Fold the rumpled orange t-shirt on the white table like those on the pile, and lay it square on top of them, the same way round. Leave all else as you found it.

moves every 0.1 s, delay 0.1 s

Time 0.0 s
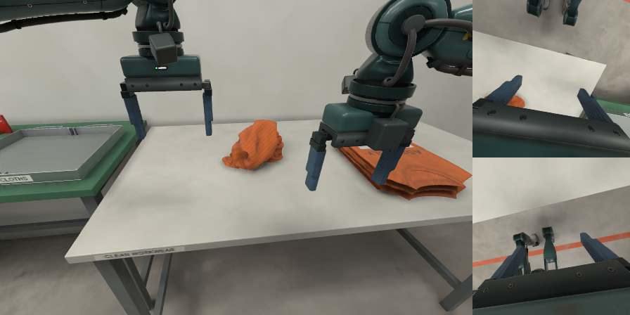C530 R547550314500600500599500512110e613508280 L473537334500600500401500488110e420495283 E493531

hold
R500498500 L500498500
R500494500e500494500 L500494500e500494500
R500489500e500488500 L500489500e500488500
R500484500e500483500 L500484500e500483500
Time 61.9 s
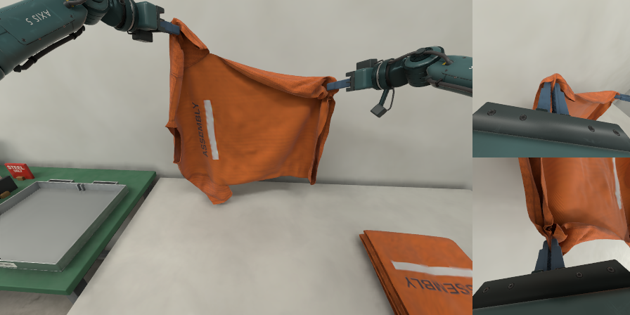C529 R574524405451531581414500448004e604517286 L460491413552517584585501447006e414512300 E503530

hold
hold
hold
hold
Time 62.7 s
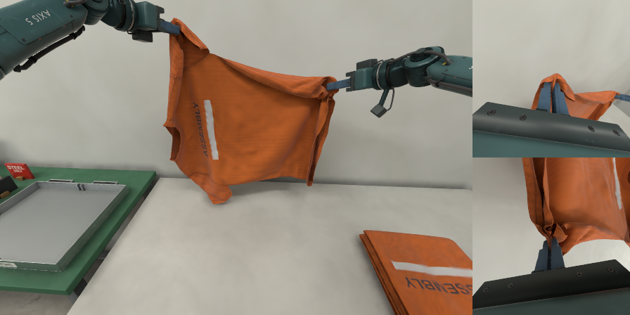C529 R574524405451531581414500448004e604517286 L460491413552517584585501447006e414512300 E503530

hold
hold
hold
hold
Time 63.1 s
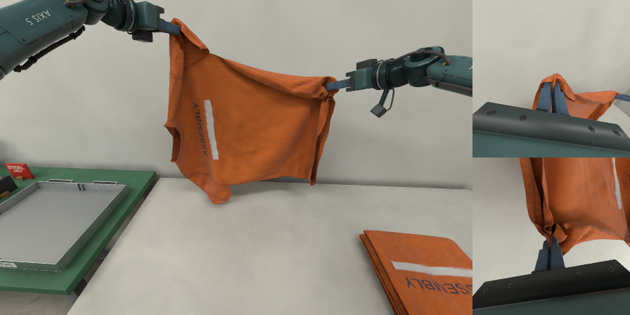C529 R574524405451531581414500448004e604517286 L460491413552517584585501447006e414512300 E503530

hold
hold
hold
hold
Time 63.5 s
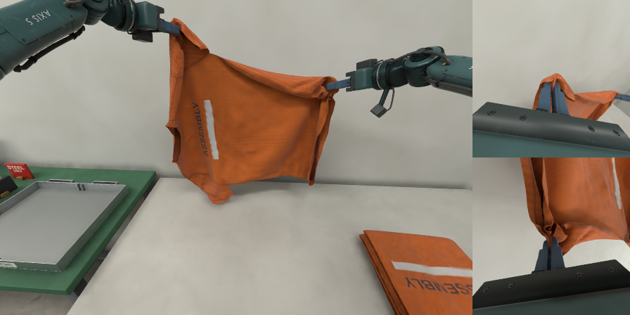C529 R574524405451531581414500448004e604517286 L460491413552517584585501447006e414512300 E503530

hold
hold
hold
hold
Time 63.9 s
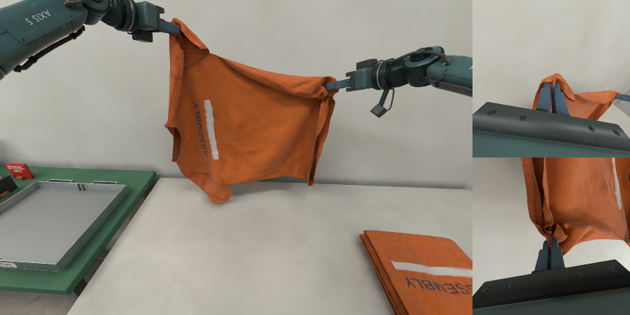C529 R574524405451531581414500448004e604517286 L460491413552517584585501447006e414512300 E503530

hold
hold
hold
hold
R500507499 L499507499499500500500
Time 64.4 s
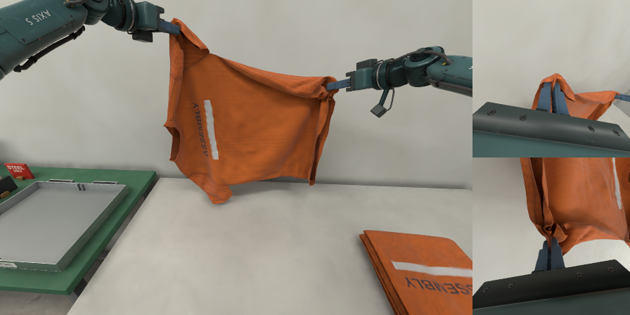C529 R574524405451531581414500448004e604517286 L460491413552517584585501447006e414512300 E503530

R500514497499499499500 L499515498
R500522494498499499500 L499524495498500500500
R500526491498499499500 L499529492498501501500
R500528487497498498500 L498531488497502502500e480506490
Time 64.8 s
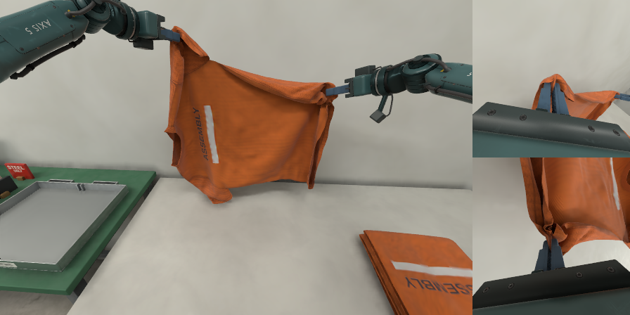C529 R573529404450533580415500447004e606519285 L460497412552519583585500447006e410513299 E503530

R499526484497497498500 L499529485496503502500e481504489
R499525480497497497500 L499528481496503503500
R500523478497498497500 L499527479496503503500
R499521476496498498500 L499525477496503503500
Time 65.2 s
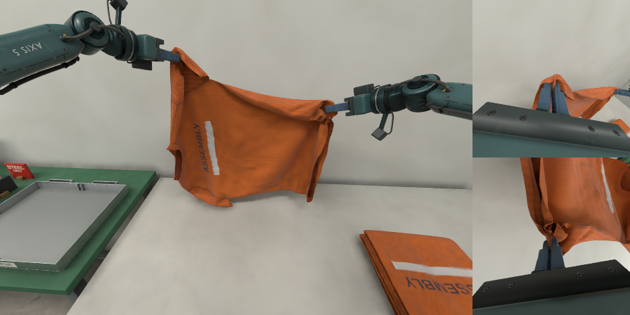C529 R573541398449538577417500444004e612521281 L459510406554525580583500444006e401516295 E503530

R499520476496498498500 L499524476496503503500
R499520476497498498500 L499524475496503503500
R499520476497497498500e511499485 L499524475496503502500
R499521477497497498500e509499487 L499523476497504502500
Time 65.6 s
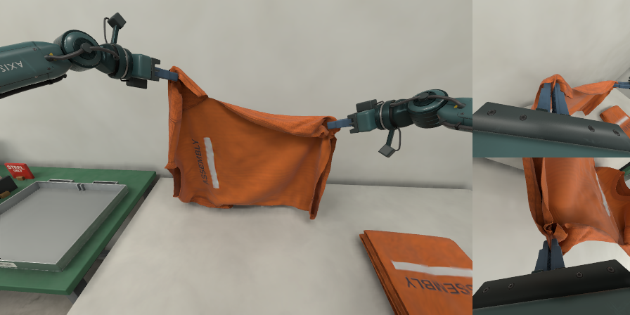C529 R573550388448543574418500442004e617521274 L458520396556531576581500441006e393517288 E503530

R499522477497496498500 L499525476497504503500
R499522478498496498500 L499525477497504503500
R499522477498496498500 L500524476497504503500
R499522477498496497500e511510487 L499524476497504503500
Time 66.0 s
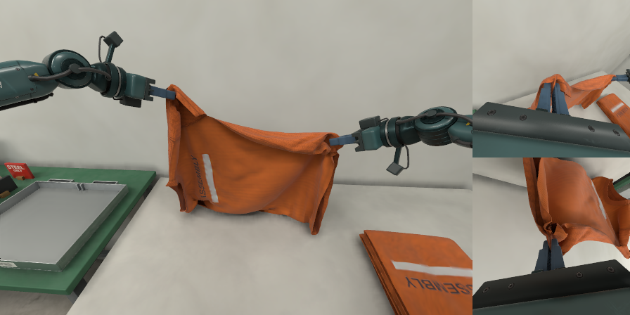C529 R573558379446547570421500439004e622521268 L458529387559536572578500437006e386520283 E503530

R499521477497496497500e510511488 L499524476497504503500
R499522478497496498500e510513488 L499523476497505503500
R499522477497496498500e509511488 L499523475498505503500
R499522477498496498500e509513488 L499523475498504503500
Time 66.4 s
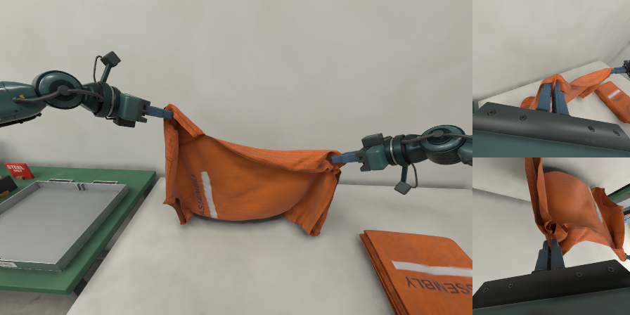C529 R572569368444552564425501434004e626526263 L457541375562542566573500432006e381524277 E503530

R499521477498496498500e509512486 L498524474497504503500
R499522477498496498500e507511489 L498523475497504503500
R499522477497496497500e507512488 L499523475497504503500
R499522477497496497500 L499522474497504502500
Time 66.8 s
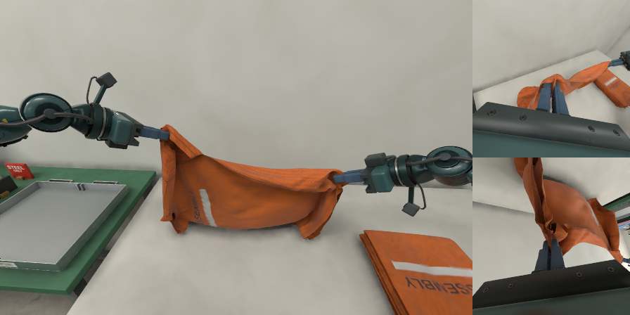C529 R571577360442555560428501430004e629531258 L457549366563546562570501428006e376528271 E503530

R499521477498496498500 L499522473497505502500
R499521476498496498500 L498522473497505503500
R499521476497496498500e506512486 L499521474497504503500
R499521477497496498500 L499521474497504503500
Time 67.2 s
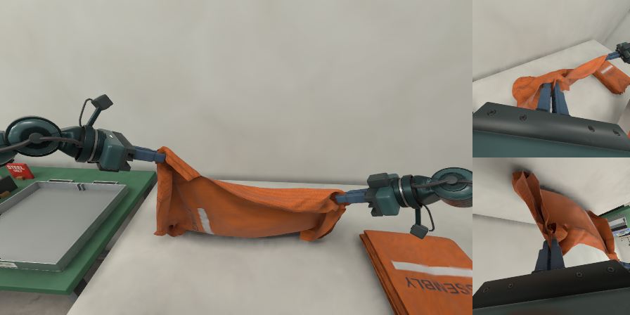C529 R571588349441560554433501426004e632535252 L456560353565552555564500424006e373533265 E503530

R499521478498497498500 L499521474497504503500
R499516481498497498500 L498517479498504502500
R499511487 L499511485
R500506494499498499500 L500506493499501501500
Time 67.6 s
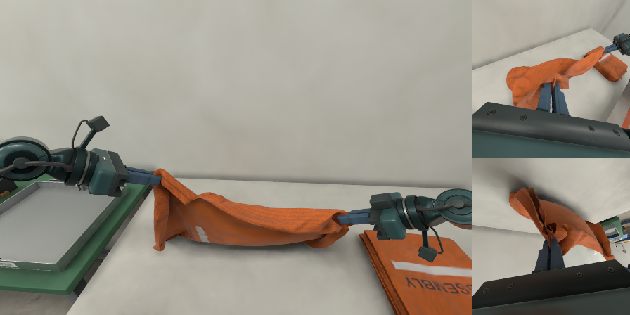C529 R570596340440563549436500423004e634539248 L456568343566556550560500420006e370537259 E503530

L500502498
R500500500
hold
hold
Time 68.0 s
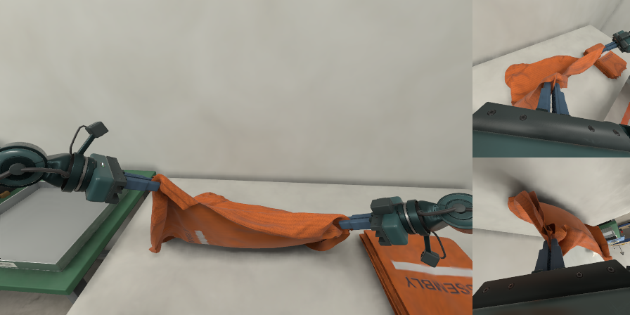C529 R570598338440564548438500422004e634539247 L455570341566557549560500420006e370537258 E503530

L500500500500501500500 E500512
E500537
E500564
E500577
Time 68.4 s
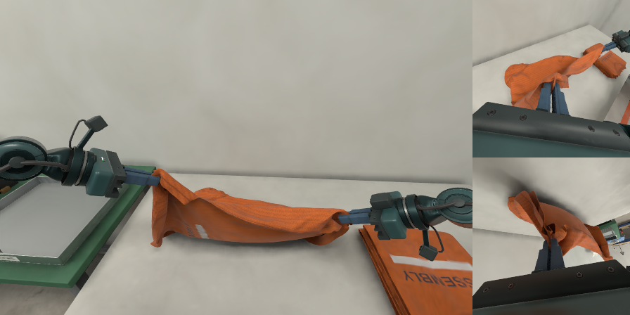C531 R570597338440564548438500422004e634539247 L455569341566557548559500419006e370537258 E503531

E500566
hold
hold
hold
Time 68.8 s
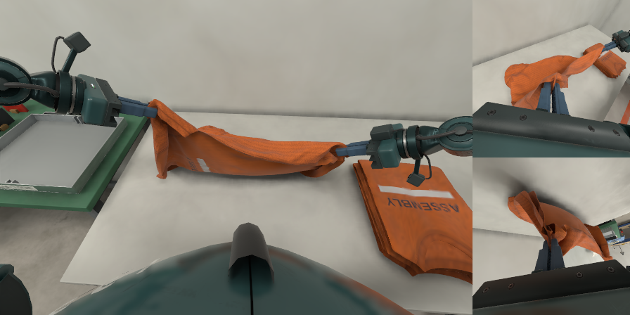C547 R570591341440564548438500422004e634533250 L456563344566557548559500419006e370531261 E503548

hold
hold
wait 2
R500503495500499500500 L500504494500501500500
R500506490500498500500 L499510487500503500500
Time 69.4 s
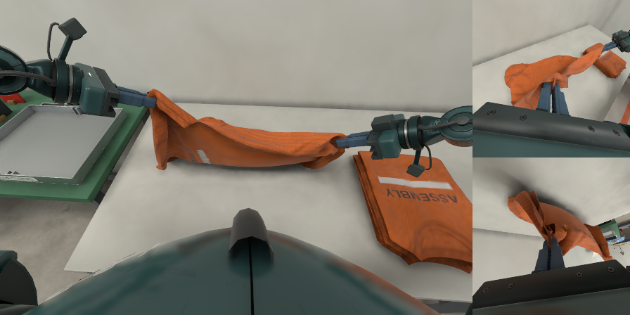C549 R570590342440564548438500422004e634532251 L456563345566557548559500419006e370530262 E503550

R499509483500497499500 L498516480500505501500
R499511480499496499500 L498519477500506501500
R500514478499495499500 L499520475499507501500
R500514478499495499500 L499520475499507501500
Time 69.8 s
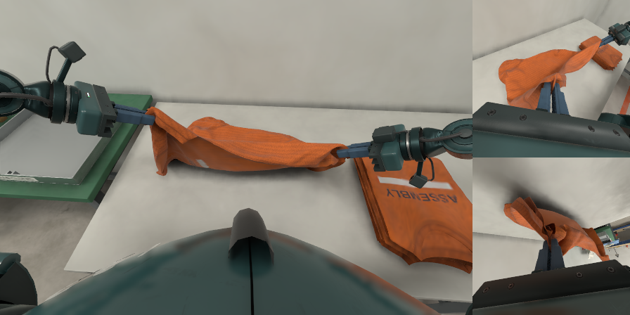C549 R570595335439565545441500419004e635534247 L455570336569558543553500415006e368533256 E503550

R500513478499495499500 L498520474500507501500
R499513478499495499500 L498521474500507501500
R499513479499495499500 L498521474499507501500
R499514479499495499500 L499520474499507501500
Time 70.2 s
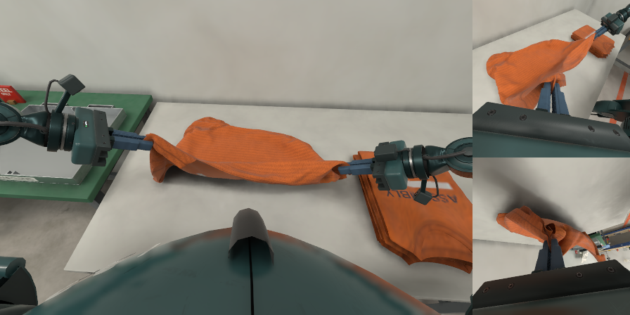C549 R570601326437567540447500415004e636536242 L454578325572559536544500410006e367537249 E503550

R500514479499495499500 L499519474499507501500
R500514478499495499500 L499520473499507501500e501508483
R500513479499495499500 L499520474500507501500e500507483
R500513479499495499500 L499519474500507501500e500503484
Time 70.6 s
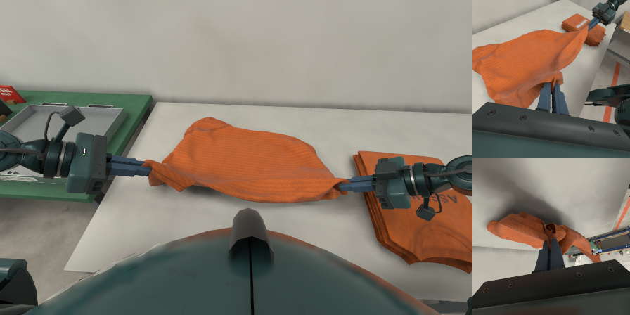C549 R569607317435568534453500411004e636537237 L454587314574560528536500407006e367540242 E503550

R499514478499494499500 L499520473499508502500e500501486
R499514478499494498500 L499520473499508502500e501501489
R500514479499494498500 L499519474500507502500e501499489
R500514479500493498500 L499519474500507501500
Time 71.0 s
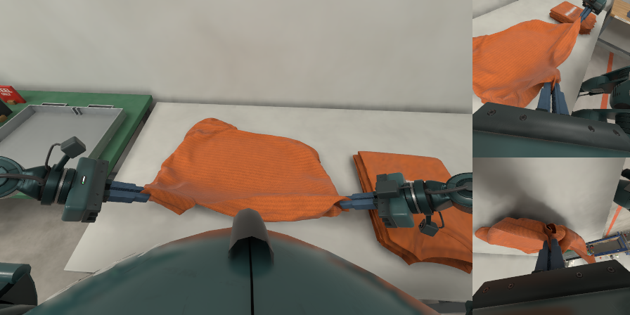C549 R569612309434570529460500408004e636538234 L453594304576562521526500404006e367541235 E503550

R500514479500492498500 L499519473500508501500
R500514479499492497500 L499519473499508502500e500495494
R500514479499492497500 L499519473499507502500e501494496
R500514478499492498500 L500519473499507502500e500494497
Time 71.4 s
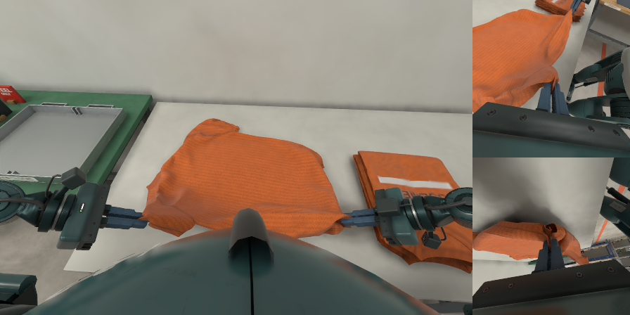C549 R569619299434572520471500404004e636539232 L453603291576564512515501401006e367540231 E503550

R500515478499493498500 L500519473500507501500e500494499
R500515479499493497500 L500519473500508501500e499493502
R500514479499492497500 L499518473500508502500e498494504
R499514479499492498500 L499517474499507502500e499495504
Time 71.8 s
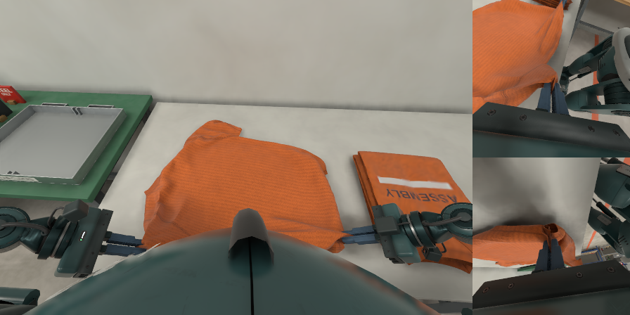C549 R569625290435575512482500402003e636539231 L452612279576565504504501400006e367537230 E503550

R500511484500494498500 L500514479499506501500e500495504
R500508489500496499500 L500510485500504501500e500497505
R500504494 L500505493e501498503
L500501498500501500500
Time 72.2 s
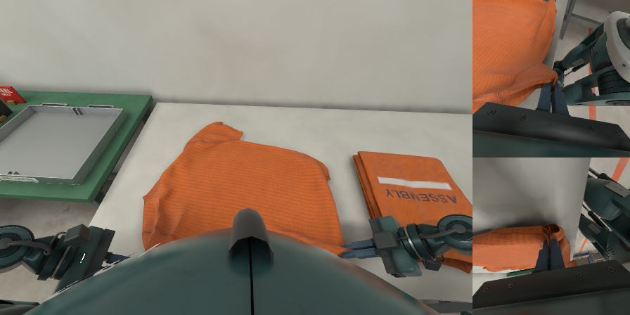C549 R569630283436576507489500401003e636539231 L452617271574567498497500400006e367535232 E503550

hold
L500500500
hold
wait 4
B494500500
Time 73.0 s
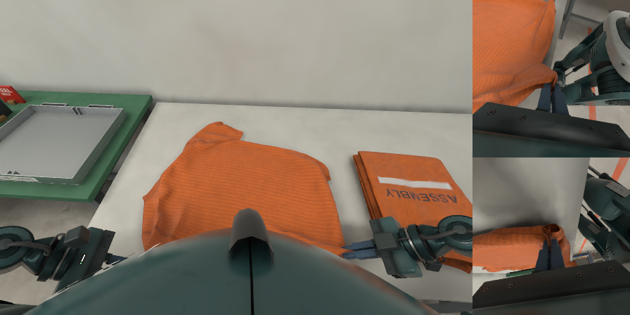C549 R569630283436576507489500401003e636539231 L452617271574567498497500400006e367535232 E503550

B482500500
B466500500
B453500500
B445500500
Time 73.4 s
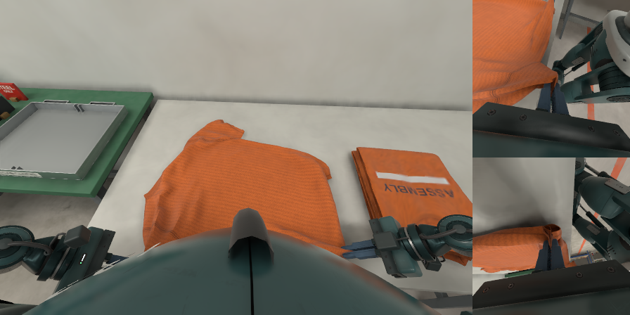C550 R569630283436576507489500401003e636539230 L452617271574567497497500400006e367535232 E503550

B444500500
B451500500
B462500500
B477500500
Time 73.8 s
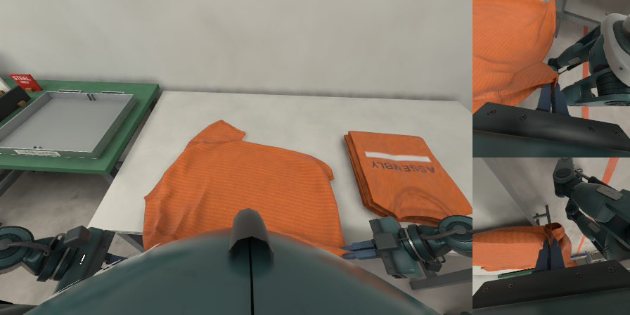C549 R569630283436576507489500401003e636540232 L452617271575567498497500400006e367535233 E503550

hold
hold
hold
hold
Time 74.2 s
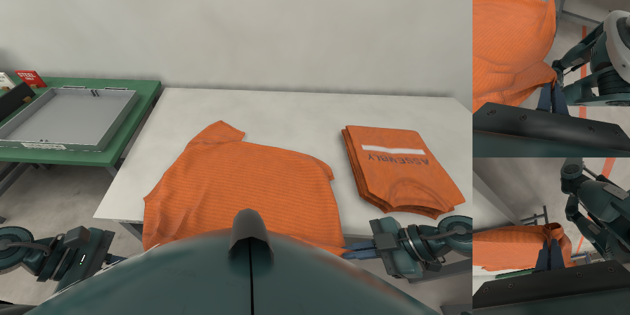C549 R569630283436576507489500401003e636539231 L452617271574567498497500400006e367535232 E503550

hold
hold
hold
hold
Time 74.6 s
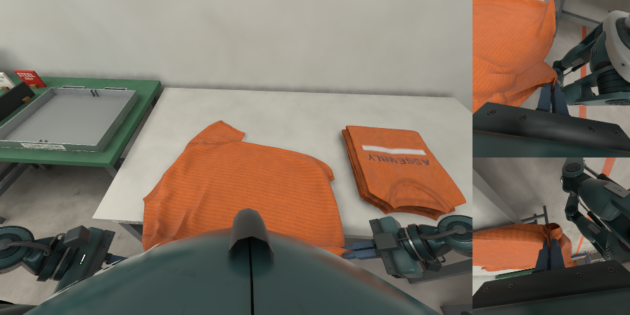C549 R569630283436576507489500401003e636539231 L452617271574567498497500400006e367535232 E503550

hold
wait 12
R500500500500500500519
hold
hold
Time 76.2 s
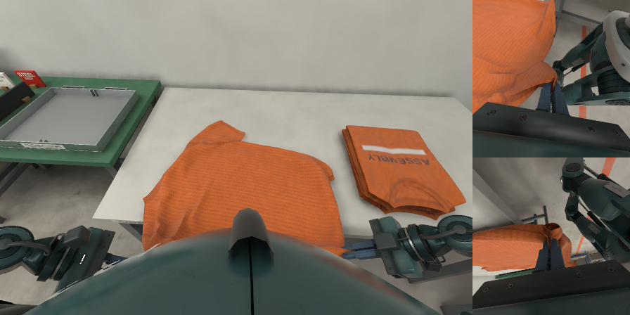C549 R569630283436576507489500401007e636539231 L452617271574567498497500400006e367535232 E503550

hold
hold
hold
R500500500500500500522
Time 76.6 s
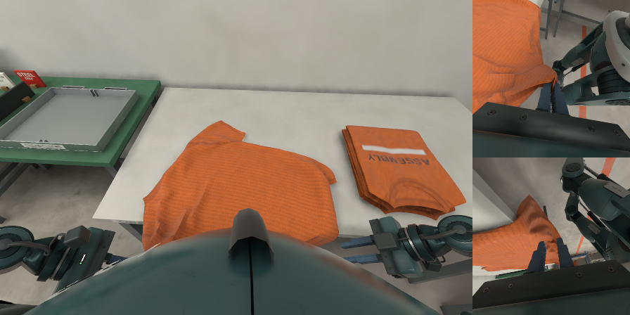C549 R569630283436576507489500401022e636539231 L452617271574567498497500400006e367535232 E503550

hold
hold
hold
hold
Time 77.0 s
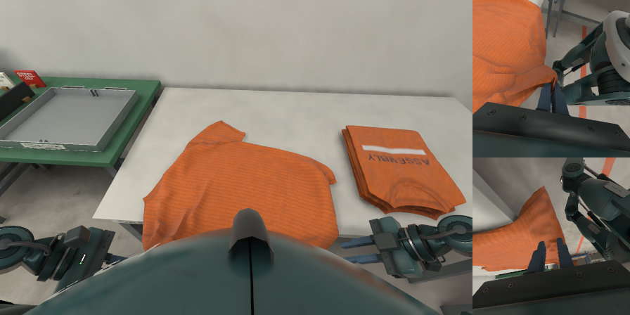C549 R569630283436576507489500401022e636539231 L452617271574567498497500400006e367535232 E503550

hold
hold
hold
R500500500500500500516
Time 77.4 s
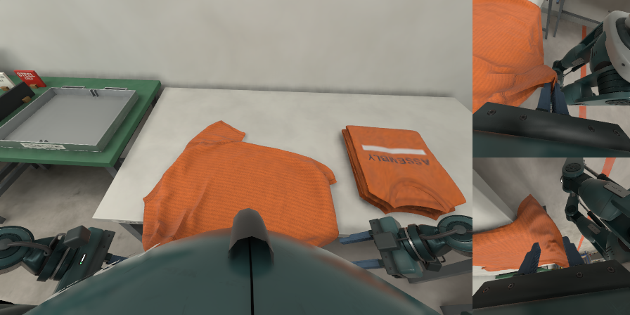C549 R569630283436576507489500401044e636539231 L452617271574567498497500400006e367535232 E503550

hold
hold
hold
hold
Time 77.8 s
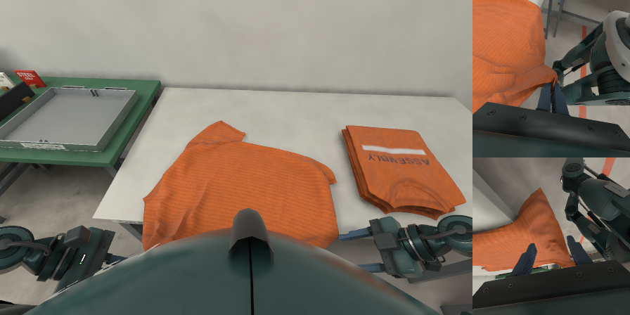C549 R569630283436576507489500401060e636539231 L452617271574567498497500400006e367535232 E503550

hold
R505492502
R510482505500500500503
R515474511
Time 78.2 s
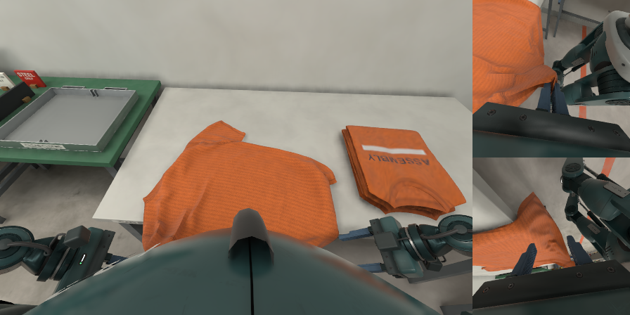C549 R569629283436576507489500401060e636539230 L452617271574567498497500400006e367535232 E503550

R518473515500500498500e500497489
R517482521499500492500
R515492525498501487500
R513497530498502484500
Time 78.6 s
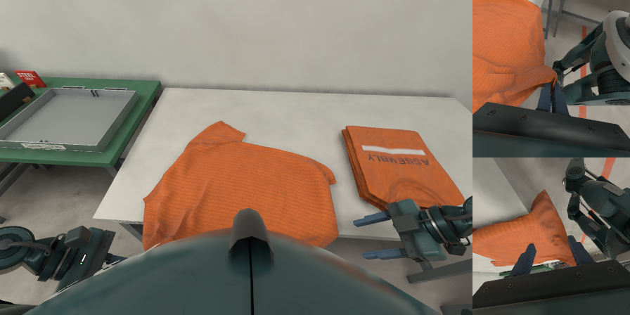C549 R576619289439579507489500401063e636539225 L452617271575567498497500400006e367535233 E503550

R512499533498502483503
R511500536498501483500
R511500538498501483500
R510500539498501483500
